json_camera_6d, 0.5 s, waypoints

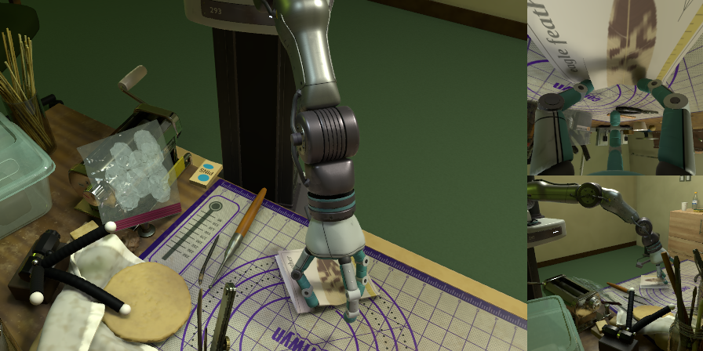R 102 168 682, 11 95 28, 95 -2 -31, 59, tips 0 -36 123, 33 19 123, -29 17 122. Camera 618, 0 -73 -68
{"arm": {"position": [0.102, 0.168, 0.682], "rotation": [0.289, -0.305, 0.907, 0.951, -0.020, -0.310], "gripper": 0.059, "thumb": [0.000, -0.036, 0.123], "index": [0.033, 0.019, 0.123], "middle": [-0.029, 0.017, 0.122]}}

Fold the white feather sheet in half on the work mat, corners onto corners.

{"arm": {"position": [0.102, 0.168, 0.682], "rotation": [0.289, -0.307, 0.907, 0.950, -0.022, -0.310], "gripper": 0.049, "thumb": [0.000, -0.029, 0.123], "index": [0.029, 0.017, 0.122], "middle": [-0.025, 0.014, 0.122]}}
